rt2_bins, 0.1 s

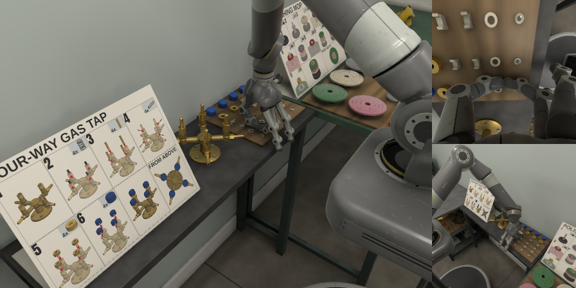R 525 -207 15, 0 0 -100, -99 10 0, 0, tips 0 -12 158, 30 100 173, 0 7 160, -30 101 173. Base. Camera 8 666 727, 49 -62 -61, -79 -62 0

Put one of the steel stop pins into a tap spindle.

0 128 128 131 128 128 128 255 128 128 128 128 128 128 128 128 128 128 128 128 128 128 128
